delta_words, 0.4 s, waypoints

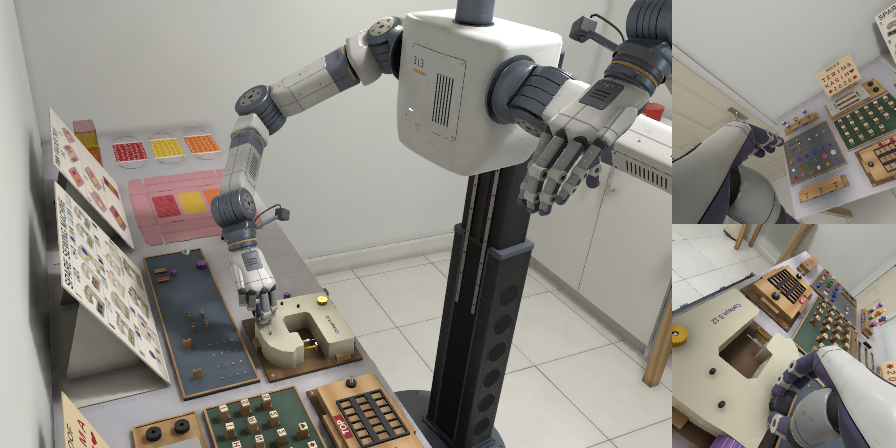R -121 791 1062, 0 100 0, 48 0 -88, 14, tips 15 32 124, 24 62 125, 7 61 126, -10 42 56, -22 42 51. L 291 324 707, 0 100 0, 85 0 53, 96, tips 15 12 123, 21 -106 124, 4 -106 125, -13 -107 122, -28 -104 102. Base. Camera 859, 2 48 88, 100 -4 0

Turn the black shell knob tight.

R near 1 cw 38 close 14t501509498i499496499m499495498r500501499l500500500 L right 0 B500500500
